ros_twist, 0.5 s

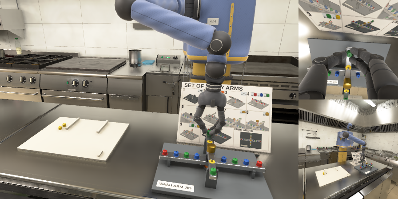R 735 -85 124, 0 0 -100, 3 100 0, 7, tips 0 -15 177, 15 15 178, -15 13 178. Base. Camera 1563 -193 565, -92 -17 -36, -18 98 0

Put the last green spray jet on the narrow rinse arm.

twist: {linear: {x: 0.001, y: 0.001, z: 0.010}, angular: {x: 0.00, y: 0.00, z: 0.00}}
gripper: {position: 0.012}
thumb: {thumb_x: 0.000, thumb_y: -0.010, thumb_z: 0.002}
index: {index_x: 0.000, index_y: 0.012, index_z: 0.002}
middle: {middle_x: 0.000, middle_y: 0.009, middle_z: 0.001}
cmd_vel: {linear: {x: 0.000, y: 0.000}, angular: {z: 0.000}}
